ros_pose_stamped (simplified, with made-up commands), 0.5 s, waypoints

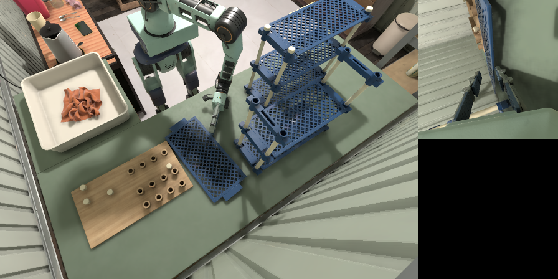R 510 -13 827, 68 -71 -19, -12 14 -98, 40. Base. Camera 887 -284 1738, -34 23 -91, 53 84 1
pose: {position: {x: 0.5098, y: -0.0130, z: 0.8271}, orientation: {x: -0.283, y: 0.716, z: -0.592, w: 0.237}}
gripper: {position: 0.0401}
base: {forward: 0.0000, left: 0.0000, turn_left: 0.000}

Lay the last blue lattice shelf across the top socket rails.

pose: {position: {x: 0.5137, y: -0.0492, z: 0.8249}, orientation: {x: -0.283, y: 0.717, z: -0.592, w: 0.237}}
base: {forward: 0.0000, left: 0.0001, turn_left: 0.000}
